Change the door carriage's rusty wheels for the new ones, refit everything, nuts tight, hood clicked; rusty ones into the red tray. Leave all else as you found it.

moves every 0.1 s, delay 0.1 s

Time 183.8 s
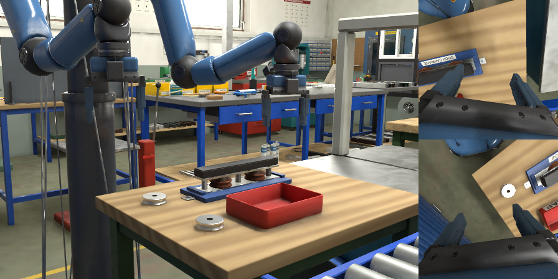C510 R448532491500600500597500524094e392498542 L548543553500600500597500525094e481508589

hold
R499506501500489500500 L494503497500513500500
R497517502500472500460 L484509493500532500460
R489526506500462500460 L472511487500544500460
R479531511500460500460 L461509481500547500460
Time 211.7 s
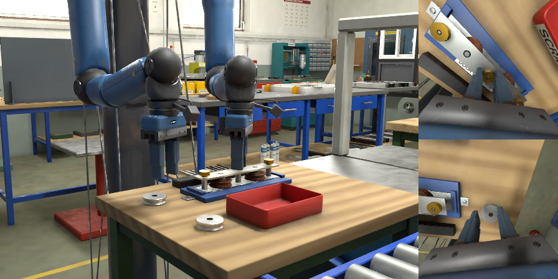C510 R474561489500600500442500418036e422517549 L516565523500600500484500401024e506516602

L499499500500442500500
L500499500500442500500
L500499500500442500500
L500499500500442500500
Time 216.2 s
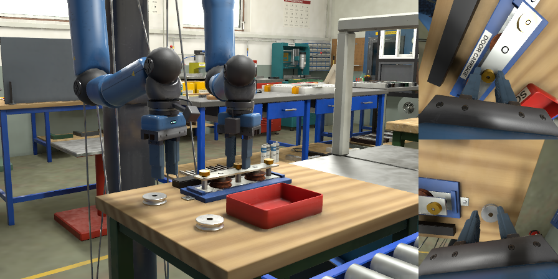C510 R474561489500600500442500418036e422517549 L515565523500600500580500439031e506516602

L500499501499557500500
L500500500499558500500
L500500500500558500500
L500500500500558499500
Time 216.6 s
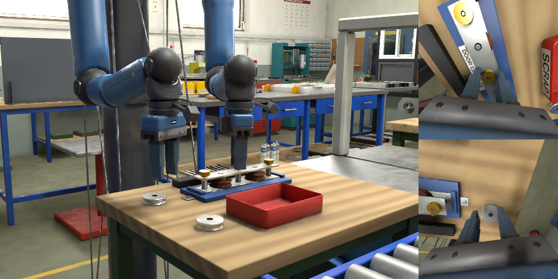C510 R474561489500600500442500418036e422517549 L515565523499600500503500400031e506516602

L500500500500558500500
L500500500500557500500
L500499500500554500482
L499499501500536500500
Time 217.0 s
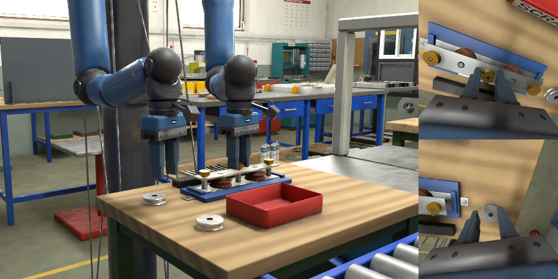C510 R474561489500600500442500418036e422517549 L516565523500600500424500435031e506516601

L500500500500516500500
L500500500500505500500
L500500500500497500500
L500500500500475500500
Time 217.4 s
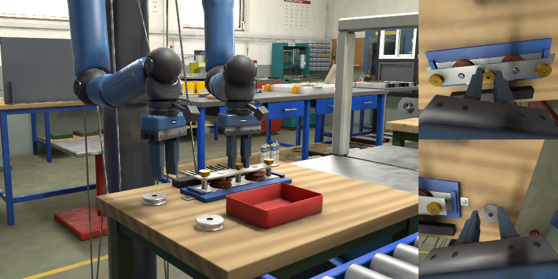C510 R474561489500600500442500418036e422517549 L515565523500600501407500464024e506516601

L500499500500453500500
L500499500500444500500
L500499500500442500500
L500499500500442500500
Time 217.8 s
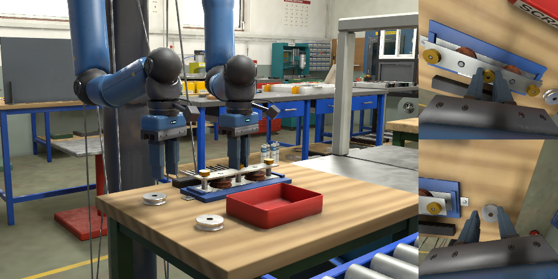C510 R474561489500600500442500418036e422517549 L515565523500600500443500418023e506516601

L500499500500442500500
L500499500500441500500
L500499500500441500500
L500499500500442500500
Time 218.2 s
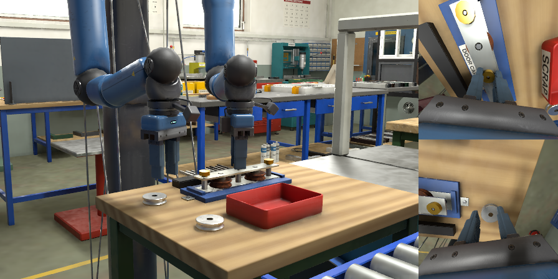C510 R474561489500600500442500418036e422517549 L515565523500600500528500404023e506516602

L500499500500442500500
L500499500500441500500
L500499500500441500500
L500499500500442500500
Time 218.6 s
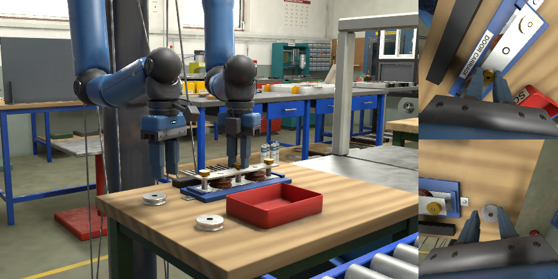C510 R474561489500600500442500418036e422517549 L515565523500600500593500462023e506516602

L500499500500442500500
L500499500500442500500
L500499500500442500500
L500499500500442500500
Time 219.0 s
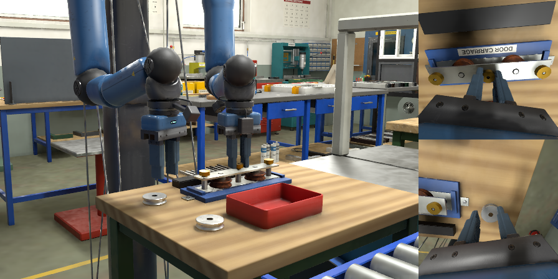C510 R474561489500600500442500418036e422517549 L516565523500600500587500549023e506516602

L500499500500442500500
L500499500500441500500
L500499500500441500500
L500499500500442500500
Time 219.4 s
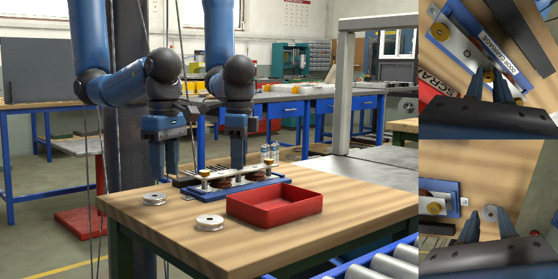C510 R474561489500600500442500418036e422517549 L516565523501600500517500599023e506516602

L500499500500442500500
L500499500500442500500
L500499500500441500500
L500499500500441500500
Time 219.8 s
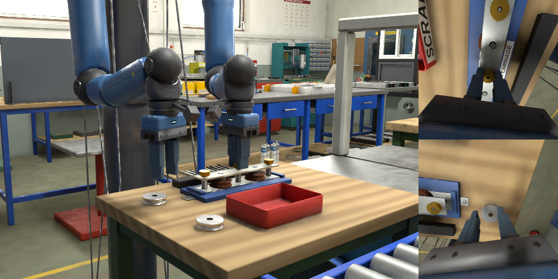C510 R474561489500600500442500418036e422517549 L516565523500600501434500575023e506516601

L500499500500446500510
L500499500500467500508
L500499500500488500500
hold
